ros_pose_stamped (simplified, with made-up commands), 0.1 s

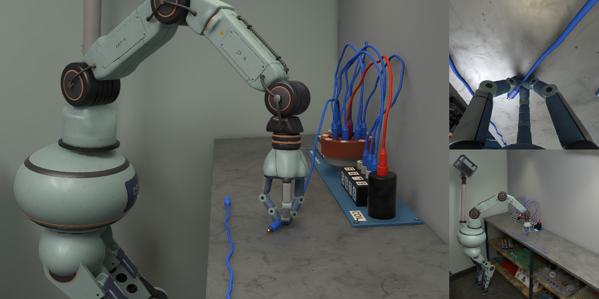R 444 -389 15, -7 -12 -99, 85 -53 1, 0, tips 0 -14 146, 3 3 146, -6 4 142. Base. Camera 331 -1387 432, 0 97 -25, 100 -1 -5
pose: {position: {x: 0.4440, y: -0.3890, z: 0.0150}, orientation: {x: 0.873, y: 0.483, z: -0.058, w: 0.037}}
gripper: {position: 0.0003}
thumb: {thumb_x: 0.0000, thumb_y: -0.0136, thumb_z: 0.1460}
index: {index_x: 0.0028, index_y: 0.0027, index_z: 0.1465}
middle: {middle_x: -0.0058, middle_y: 0.0040, middle_z: 0.1418}
base: {forward: 0.0000, left: 0.0000, turn_left: 0.000}

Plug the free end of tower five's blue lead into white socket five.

pose: {position: {x: 0.4438, y: -0.3895, z: 0.0137}, orientation: {x: 0.873, y: 0.483, z: -0.058, w: 0.037}}
gripper: {position: 0.0420}
thumb: {thumb_x: 0.0000, thumb_y: 0.0191, thumb_z: 0.1213}
index: {index_x: -0.0352, index_y: -0.0205, index_z: 0.1016}
middle: {middle_x: 0.0242, middle_y: -0.0140, middle_z: 0.1112}
